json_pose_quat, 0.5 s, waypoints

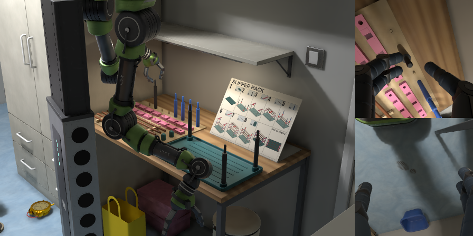R 153 -406 -21, 0 0 -100, 100 0 0, 126, tips 0 -75 146, 12 74 147, -12 74 147. L 518 619 189, 27 7 -96, 93 -27 24, 32, tips 0 25 145, 12 -24 146, -12 -24 146. Base. Camera -502 -1652 1007, 42 82 -39, 89 -45 0
{"right": {"position": [0.153, -0.406, -0.021], "rotation": [0.001, 0.708, 0.707, 0.000], "gripper": 0.126, "thumb": [0.000, -0.075, 0.146], "index": [0.012, 0.074, 0.147], "middle": [-0.012, 0.074, 0.147]}, "left": {"position": [0.518, 0.619, 0.189], "rotation": [0.053, 0.786, 0.601, 0.131], "gripper": 0.032, "thumb": [0.000, 0.025, 0.145], "index": [0.012, -0.024, 0.146], "middle": [-0.012, -0.024, 0.146]}, "base": [0.000, 0.000, 0.000]}

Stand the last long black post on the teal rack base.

{"right": {"rotation": [0.000, 0.708, 0.707, 0.000]}, "left": {"position": [0.518, 0.619, 0.131], "rotation": [-0.002, 0.794, 0.607, 0.003], "gripper": 0.026, "thumb": [0.000, 0.022, 0.145], "index": [0.012, -0.020, 0.147], "middle": [-0.012, -0.020, 0.147]}}
